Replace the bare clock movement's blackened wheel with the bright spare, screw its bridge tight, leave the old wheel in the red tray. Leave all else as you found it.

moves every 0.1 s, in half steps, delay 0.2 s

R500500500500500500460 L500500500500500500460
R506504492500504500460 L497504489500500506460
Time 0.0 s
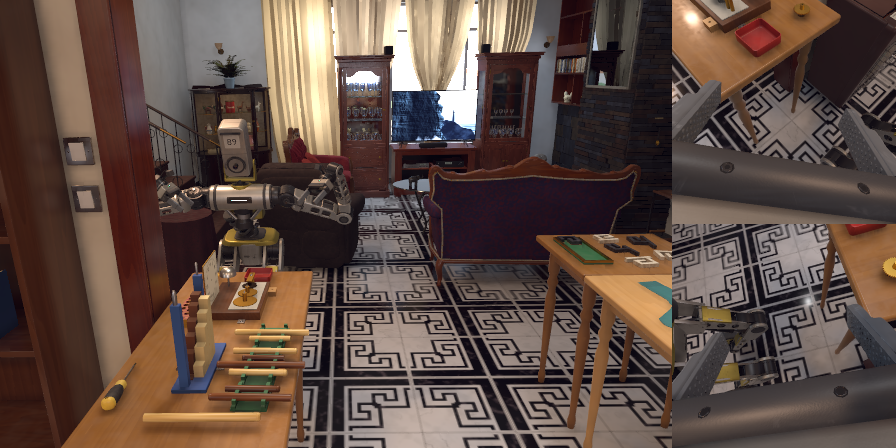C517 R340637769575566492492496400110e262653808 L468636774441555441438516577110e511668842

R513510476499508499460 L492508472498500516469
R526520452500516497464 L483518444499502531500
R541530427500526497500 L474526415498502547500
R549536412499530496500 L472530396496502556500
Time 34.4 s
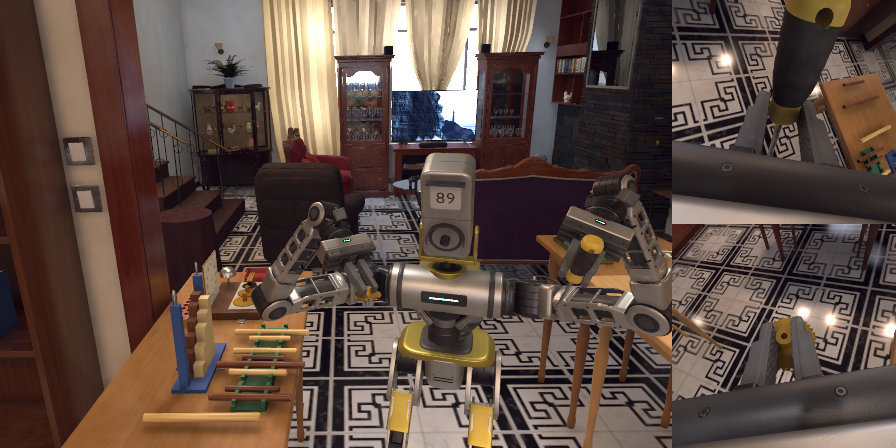C517 R522604473544550426414500449014e463637528 L609588449446556437416471546027e672621491

B485499559
B486499555
L497498500 B487499551
B488500547
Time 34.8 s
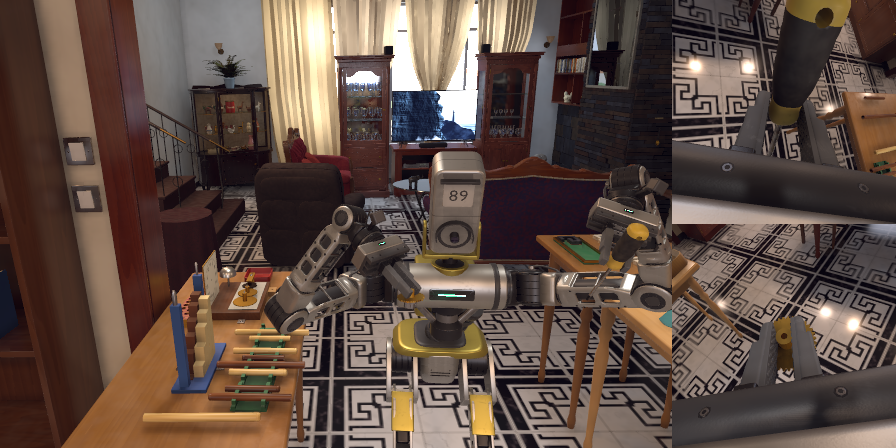C517 R543604471558550435425500434014e474637514 L633588463459556428409471529027e687621516

B489500543
R499498501 B491500539
L500500500 B492500535
B492500531
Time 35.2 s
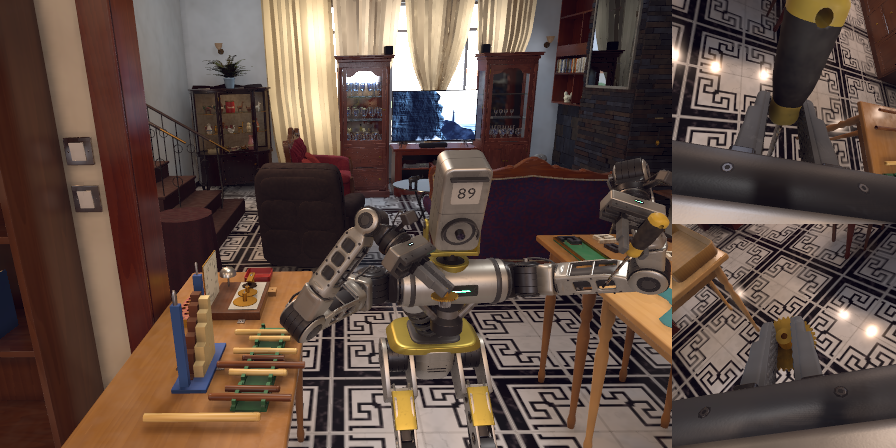C517 R559604472566550444435500424014e483637505 L648587477469556423406471516027e694621536

L500500500 B493499526
B495499521
B496500516
R499500499 L499500499 B497500512
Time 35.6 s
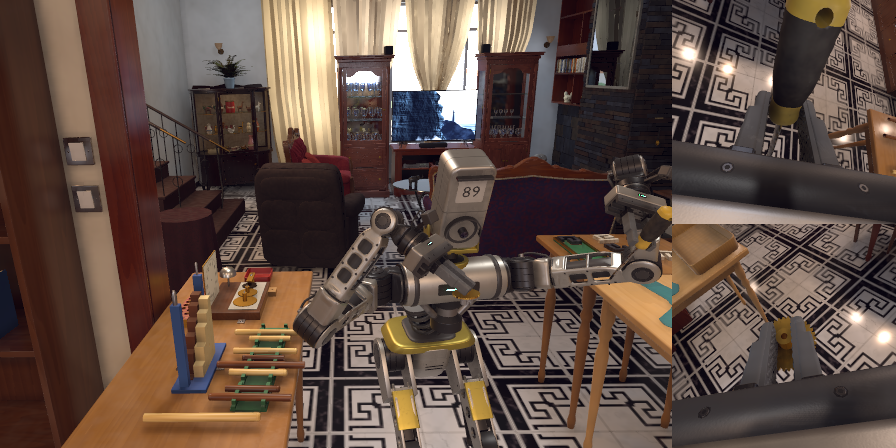C517 R568604474571550450442500418014e490637500 L657587487477556421405471508027e697621548

B498500507
R497500500
B496500499
B489500498
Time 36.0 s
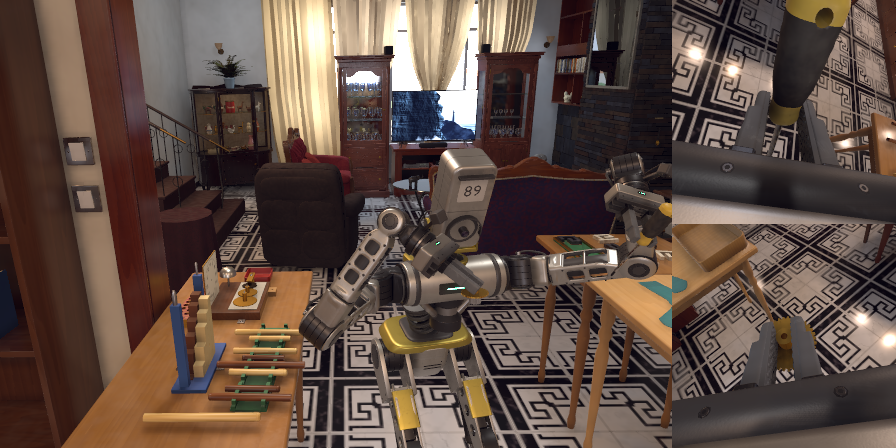C517 R571604474572550452445500416014e491637499 L659587490479556420404471505027e698621552

B482500497
B475500496
B468501495
B461501494
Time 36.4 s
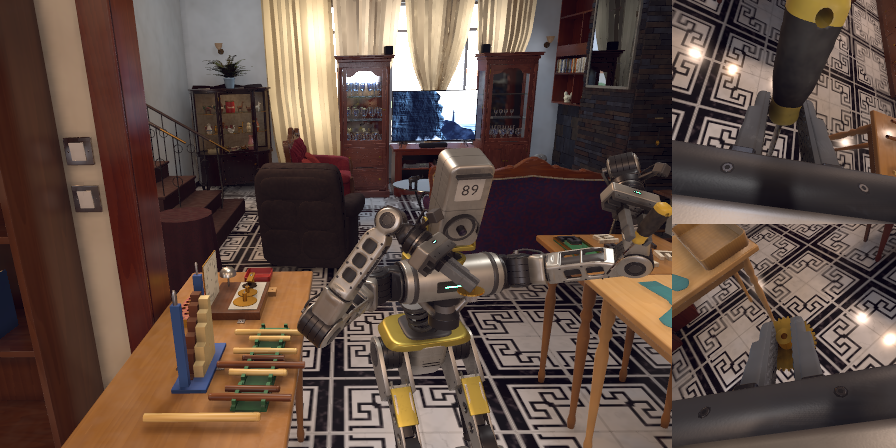C517 R569604480572550452444500417014e489637507 L658587495478556420404471505027e696621558

B456500493
B451500492
B446500491
B441501490
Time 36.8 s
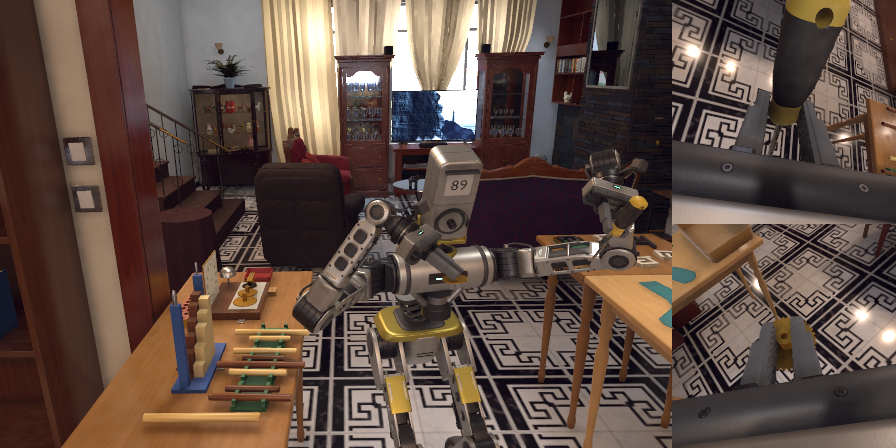C517 R564604498571550451443500418014e484637528 L652587511477556421405471507027e692621574

B437501489
B434501489
B432500489
B431500488
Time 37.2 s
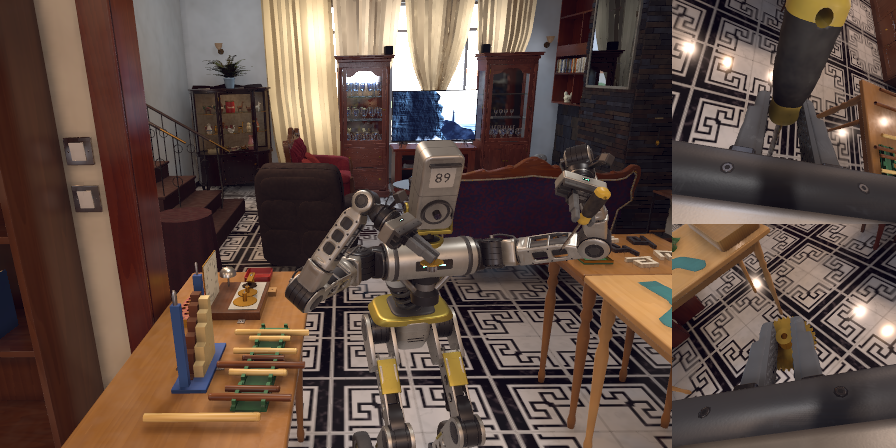C517 R556604524570550448440500420014e477637558 L645587535474556421405471510027e686621598

B430501488
B429501488
B429501488
B431501488
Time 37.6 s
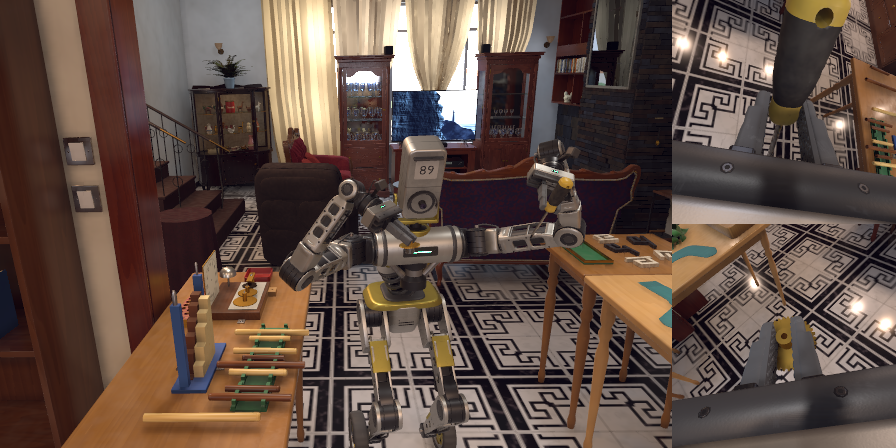C517 R548604556568550446437500422014e470637592 L637587563472556422405471514027e680621624

B433501489
B436500490
B439500490
B442501490
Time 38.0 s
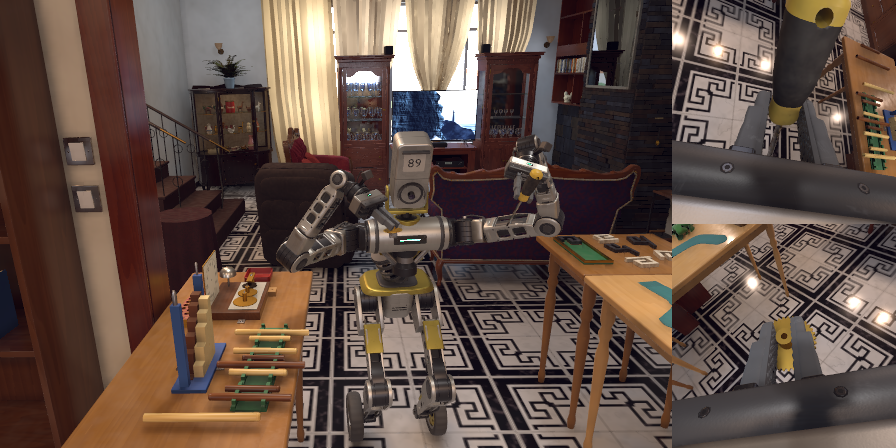C517 R541604587566550443435500424014e464637625 L630587591469556423406471517027e676621650

B447501491
B452500492
B458500493
B464500494
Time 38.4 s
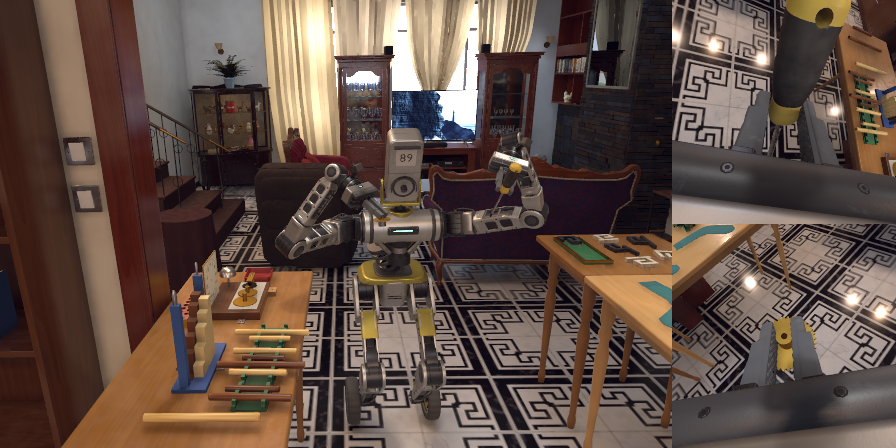C517 R536604613564550441432500426014e461637652 L626587614467556424406471520027e673621671

B470500495
B477500496
B484500497
B491500498
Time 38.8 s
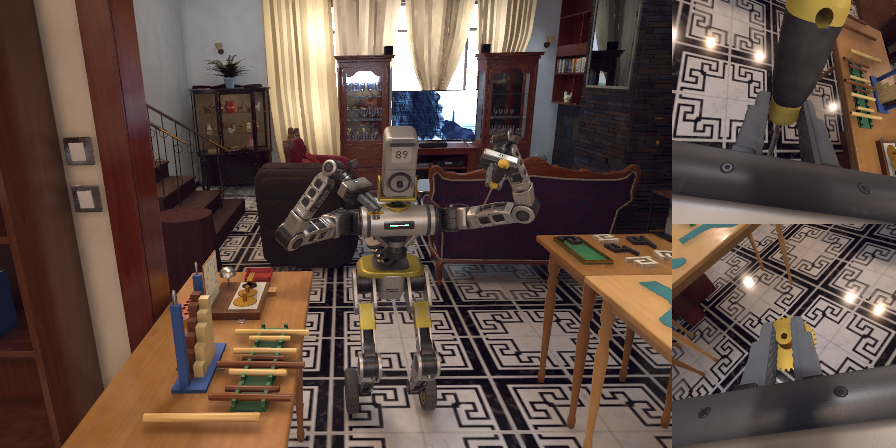C517 R533604628563550440431500427014e459637667 L623587628465556425407471521027e672621683

hold
hold
hold
B500500496
